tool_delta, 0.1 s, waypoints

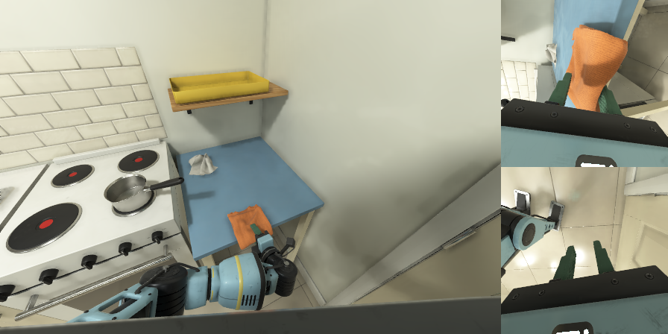R 289 881 29, 0 100 0, 83 0 55, 32. L 16 626 339, -37 38 85, 15 92 -35, 45. Base. Head -3 40. Camera 1450, 0 65 76, 100 0 0

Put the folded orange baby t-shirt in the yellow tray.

R500500500 L499500498500499500500 B501500500
